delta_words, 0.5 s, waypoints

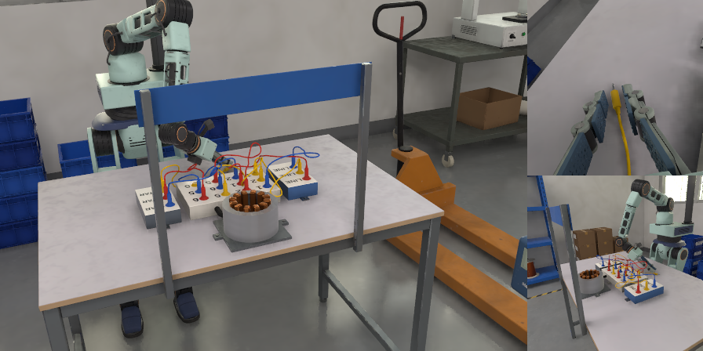R -156 706 1686, 45 62 64, 82 0 -58, 24. Base. Camera 1546, -1 41 91, 100 3 0

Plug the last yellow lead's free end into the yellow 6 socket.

R right 4 down 16 away 8 tipaway 0
